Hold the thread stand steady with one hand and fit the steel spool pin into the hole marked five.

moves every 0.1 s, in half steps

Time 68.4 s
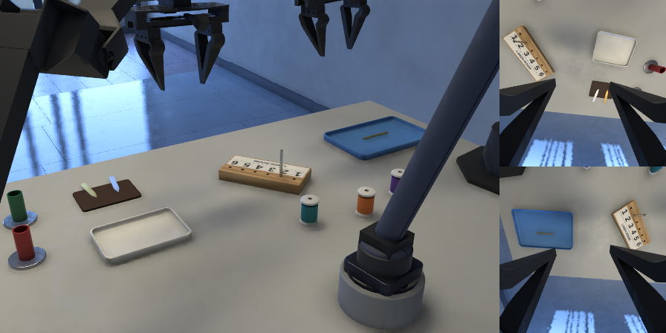C526 R537559486502600499423501436066 L477560442499600498422498438066

R498488501501500504497 L500476500506500498492
R496488493502496506500 L498480507507498496500
R492490481503490510497 L494488521508494491489
R485496465504480513500 L491498538508490485500
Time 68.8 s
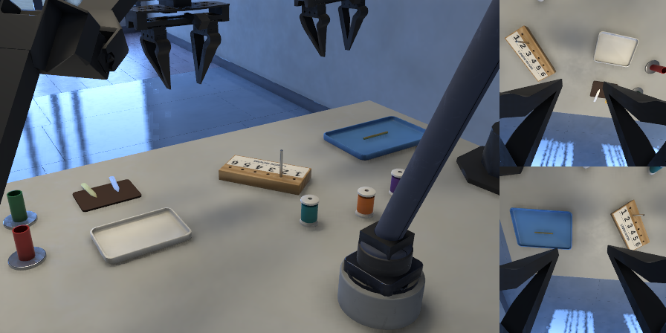C526 R536560485501600500424501435060 L477560443501600498422500437049

R481500449507472517497 L483508555508486477491
R476504440508466520500 L483512562510484472500
R472506435509464522497 L486516565510482470492
R468514436509462522500 L494520562510482470500
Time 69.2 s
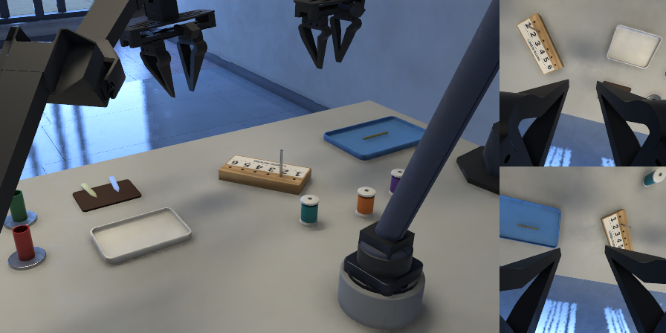C526 R532563476493600503437498423054 L475565453515599502429512431033

R465522438508462520497 L500530556507484469491
R461526441508462519500 L504528549507486469500
R459528441508462519497 L508504548517484468492
R459534446508462519500 L511504545517484468500
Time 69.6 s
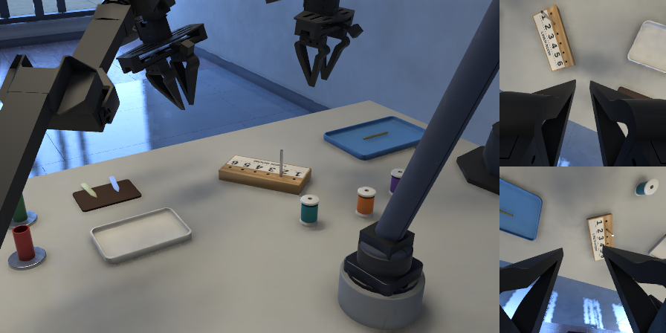C526 R526568467483598504454496411048 L476574460530595505437523426017

R460538449508462519497 L515506543517482468492
R460542456506462521500 L518494540519484467500
R461544460506464521497 L520498538519484467491
R460548464508464520500 L523502535519484467500
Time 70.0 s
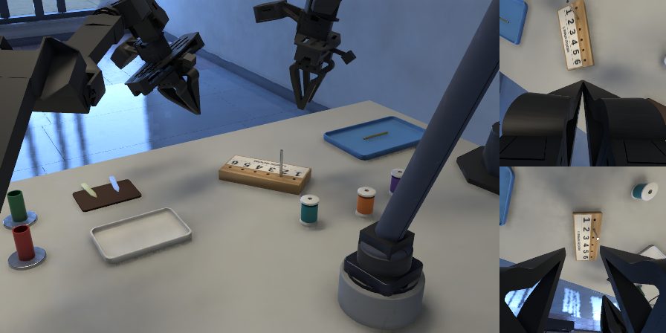C526 R520576460472596503473496404042 L479583466544589512449536422000

R459550468508464520497 L522502533517484468500
R461550476508462519500 L523506527515484468500
R464548486508464519497 L520506523515484468500
R473540494505468517500 L514496519514484471500
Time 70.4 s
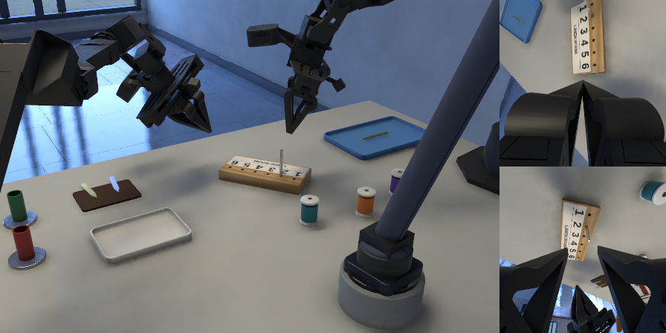C526 R515583457464593502491498400036 L483590469555581518460545420000

R480528496505474515500 L507482517513486475500
R487514500502484512500 L502468514513490481500
R492504502500492508500 L498456513
hold
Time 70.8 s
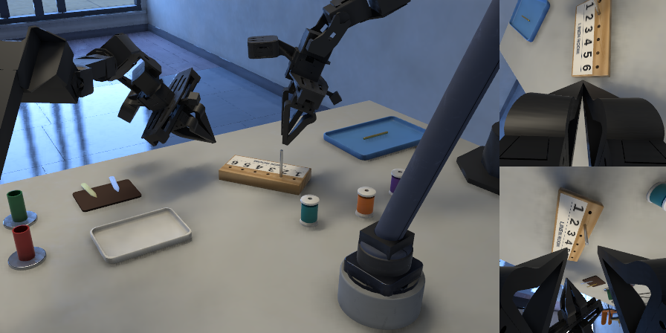C526 R513588456459591499503500400036 L484595471562575523470550419000

hold
hold
R497494503
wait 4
R501490498500500506496 L507462510510500499500
R505492490500498508492 L520478511508500498500
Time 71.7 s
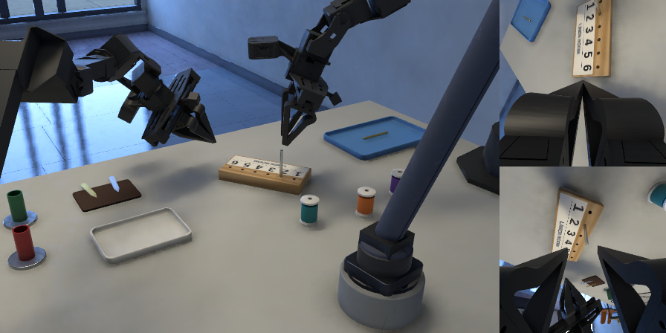C526 R513588456458591499503500400036 L485595471562575524470550419000

R503508489500496508500 L535488512
R496522487498494509496 L548498515
R485532492498494509500 L557508514
R480540498498496509496 L552510514
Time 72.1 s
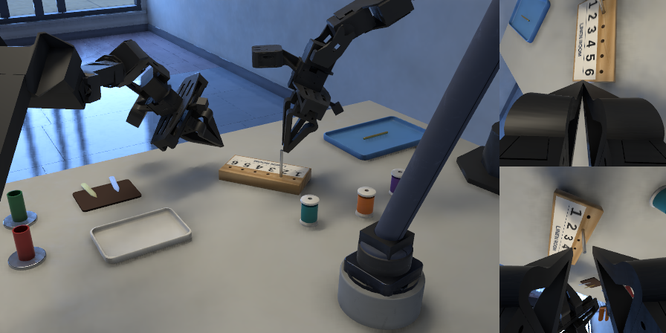C526 R513592455456590498506500400024 L489598472562574524470551419000

R480532502 L538514507504500499500
R485520505500498506500 L522514504502500499500
R489508505 L511516501500500500500
L503524497499500502500
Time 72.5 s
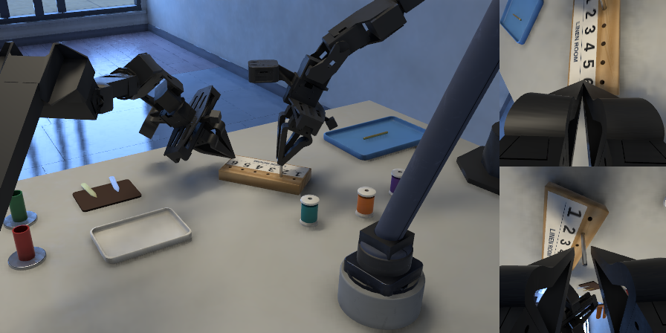C526 R511597455454589497507500400020 L493604472562575523470550419000

L500530492497502503500
L498538488495502506500
R497494503499500502480 L498540486493504506500
hold
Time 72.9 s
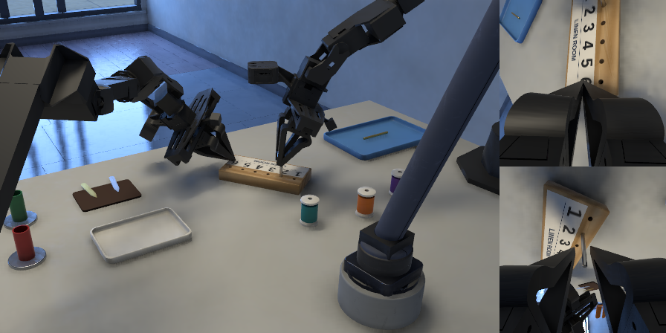C526 R511598454454589497507500400014 L493604472562575523470550419000

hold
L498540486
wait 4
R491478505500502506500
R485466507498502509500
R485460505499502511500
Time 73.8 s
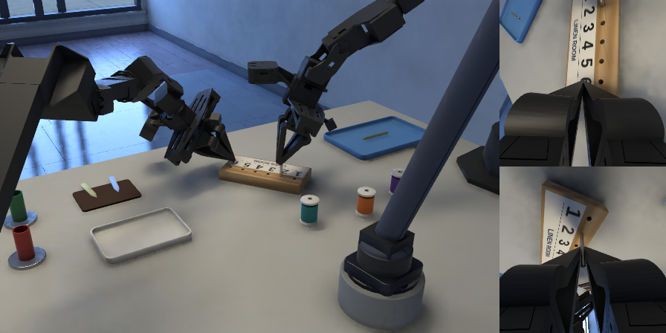C526 R511598454454589496507500400004 L493604472562575523470550419000

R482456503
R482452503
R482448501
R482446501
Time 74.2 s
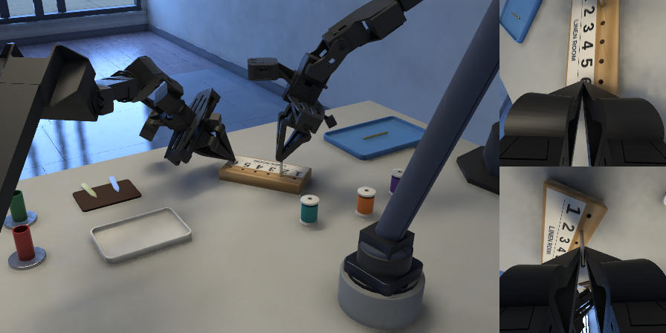C526 R511596455454589497507500400005 L493604472562575523470550419000

R484444501
R486444502
R486444502
R486442502
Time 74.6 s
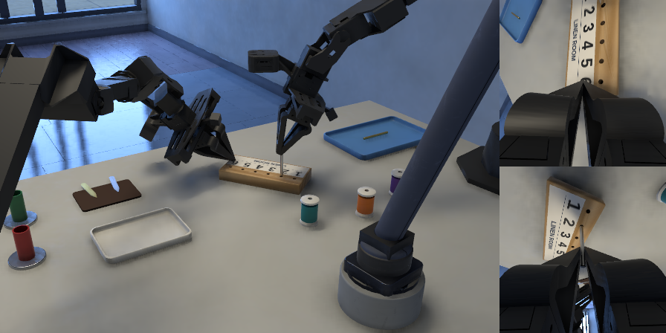C526 R511593455454589497507500400004 L493604472562575523470550419000

R485442500
hold
R485454500
hold
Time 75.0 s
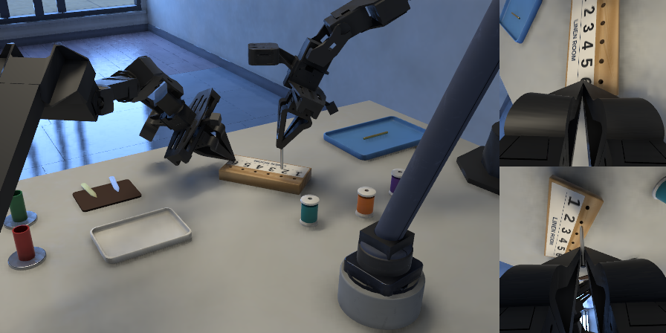C526 R511590455454589497507500400004 L493604472562575523470550419000

hold
R476466505498500509500
R467468508500500506500
R449466519
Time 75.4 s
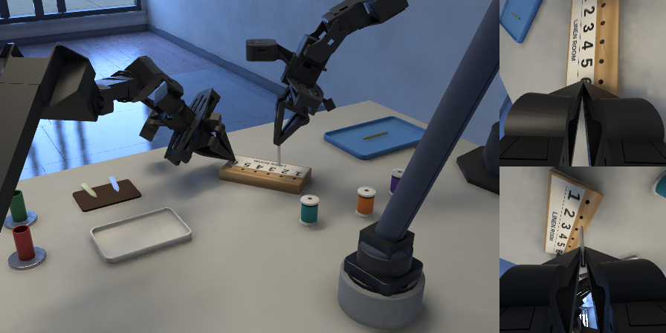C526 R509589455453588496507500400004 L493604472562575523470550419000

R434470530
R421474536
R415478536
R425486529
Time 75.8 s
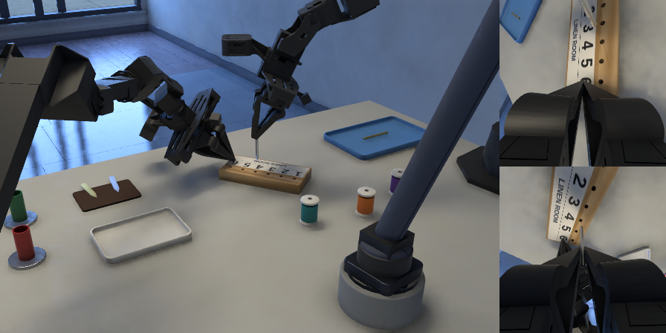C526 R499588460453588497507500400004 L493604472562575523470550419000

R443492519
R466500510499500504500
R483504507499500502500
R489502503
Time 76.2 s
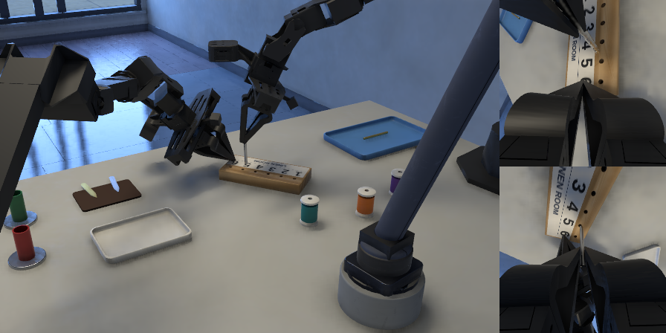C526 R495591461455589496507500400004 L493604472562575523470550419000

R490498503
R490494503
hold
hold
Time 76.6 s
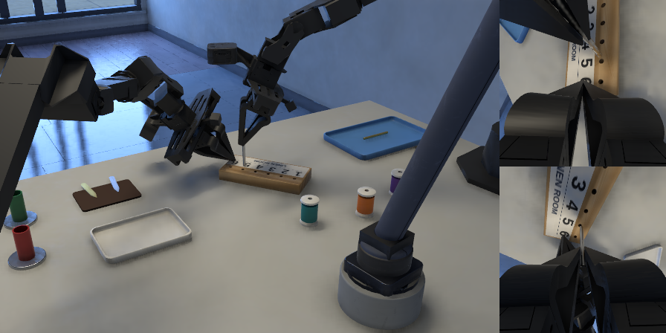C526 R494592461454589496507500400004 L493604472562575523470550419000

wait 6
R495492504501500504500
R493494504502500506500
hold
R495494504
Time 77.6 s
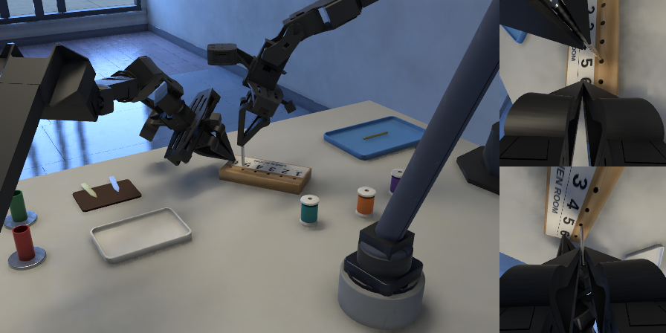C526 R494592462453588497507500400004 L493604472562575523470550419000

hold
hold
R497492503501500502500
hold
hold
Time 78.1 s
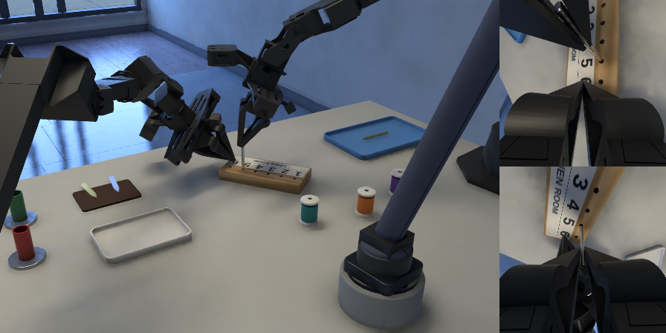C526 R494593462453588497507500400004 L493604472562575523470550419000

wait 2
R496492501
hold
R496494501
hold
R496492501
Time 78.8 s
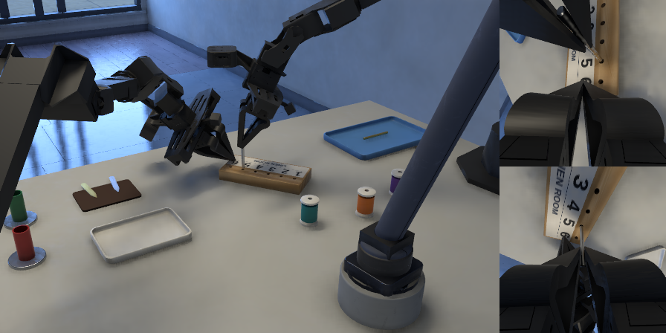C526 R494593462453588497507500400004 L493604472562575523470550419000

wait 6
R494492502
R494494502
R494498502
R494498502
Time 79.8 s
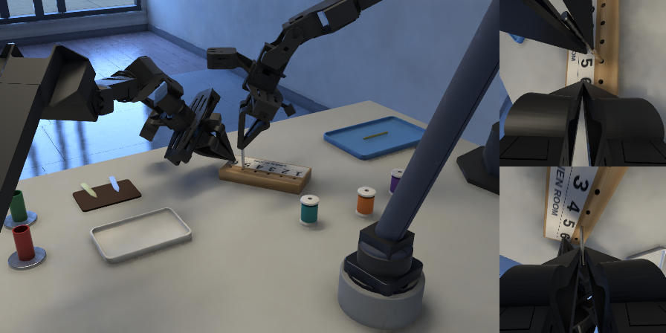C526 R494594462453588497507500400004 L493604472562575523470550419000

hold
hold
hold
hold
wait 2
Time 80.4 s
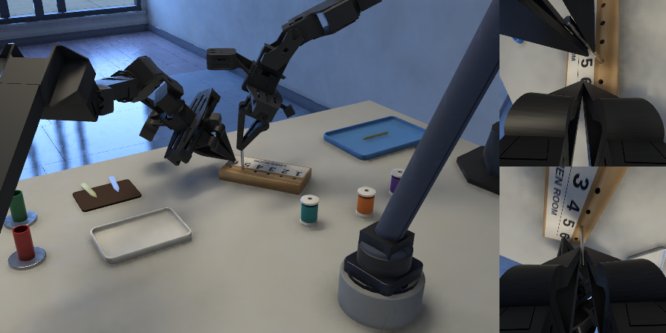C526 R494594462453588497507500400004 L493604472562575523470550419000

hold
R498498501501500502500
hold
R498496501
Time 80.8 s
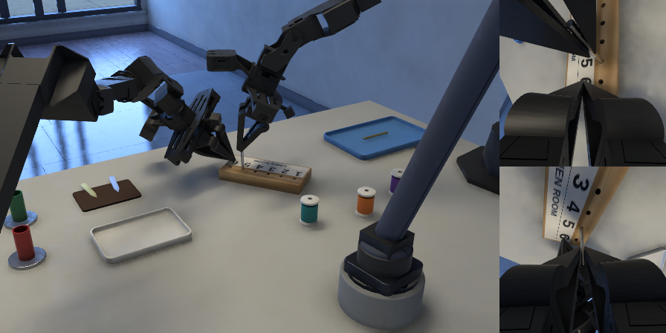C526 R494595462453588497507501400004 L493604472562575523470550419000

hold
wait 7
R496496501
R496500501
R496504501
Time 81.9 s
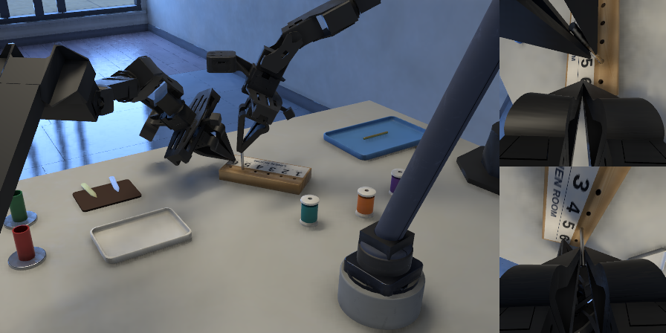C526 R494596462453588497507501400004 L493604472562575523470550419000

R497504503
R496504501
R498508501
R504520501501500498500
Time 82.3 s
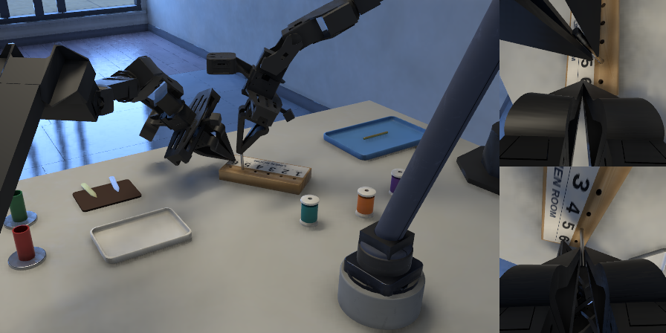C526 R494596462453588497507501400004 L493604472562575523470550419000

R511530501500500494500
R513532500
hold
hold
R513532500
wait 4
R515532502501500489500
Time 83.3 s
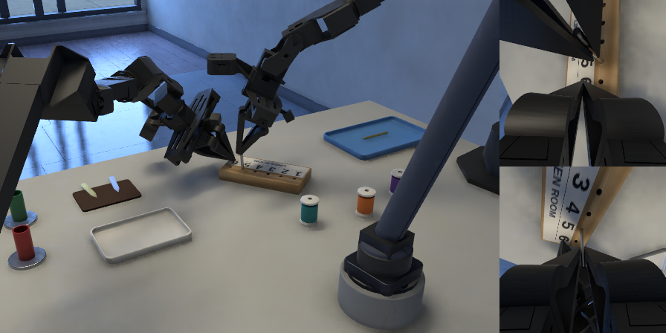C526 R493596461452588497507501400004 L493604472562575523470550419000

R515534502
hold
hold
hold
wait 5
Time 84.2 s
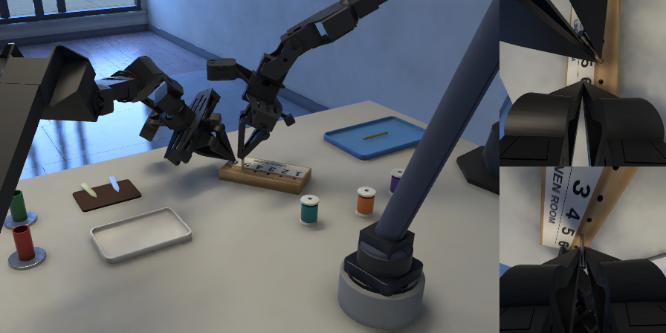C526 R494598461454589497508501400004 L493604472562575523470550419000

R502494501500500500518 L491522490495502506500
R496474501499500504500 L486506494497500505500
R490460503499500511500 L486504494
R490460503499500511507 L486496496499500504500
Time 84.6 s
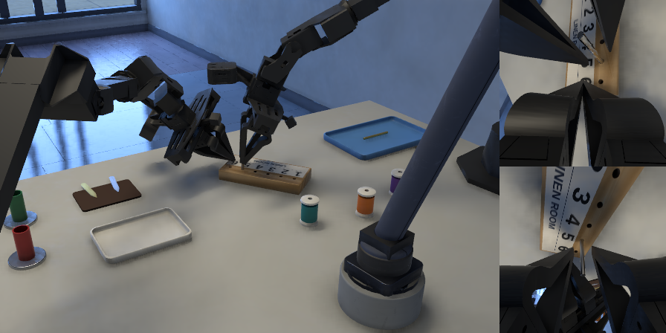C526 R495600461456590497508500400022 L493604472562575523470550419000

R499462504500502506500 L488462502504500501500
R516464506501502502503 L486422508510498499500
R536442508500502500500 L474386504511498497500
R550414508501502502504 L458352500
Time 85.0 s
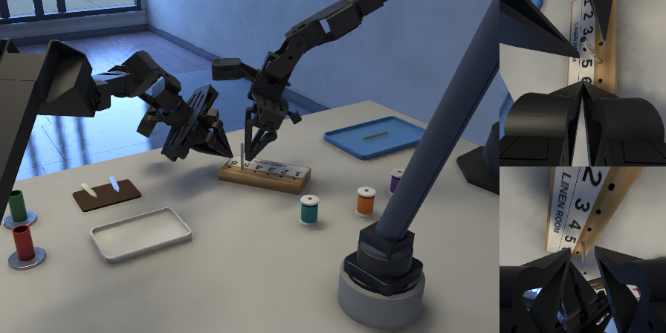C526 R498597462457590497508500400033 L491600471562575523469550419000

R561394509 L443332492
R567390509500502506503 L434340482
R561406509 L442364482
R548426506 L457390484
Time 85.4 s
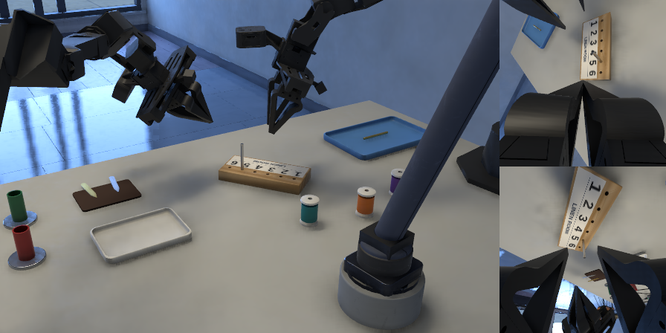C526 R508584462457590497507501400036 L483583468562574525470552420000

R528450504 L476418490
hold
hold
hold
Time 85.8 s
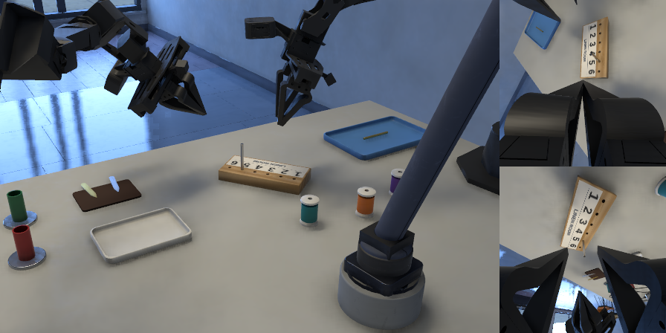C526 R511582462457590497507501400036 L481581467563574524470551420000

L496452501508498500500
hold
hold
hold
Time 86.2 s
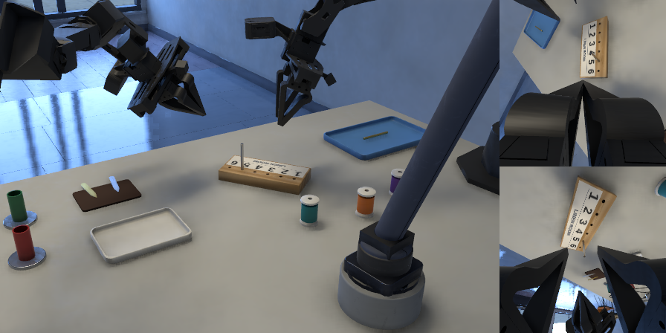C526 R511582462457590497507501400036 L481581467562575524470551419000

hold
R499476502
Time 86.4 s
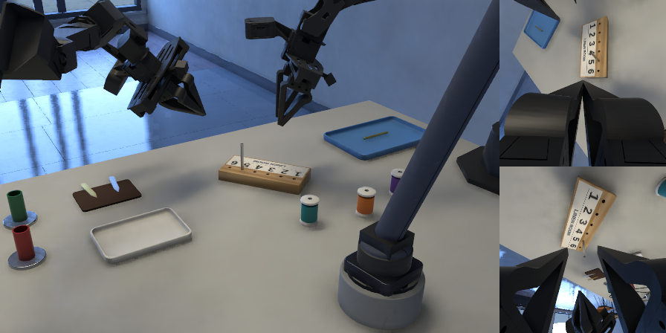C526 R511582462457590497507501400036 L481581467562575524470551419000

done
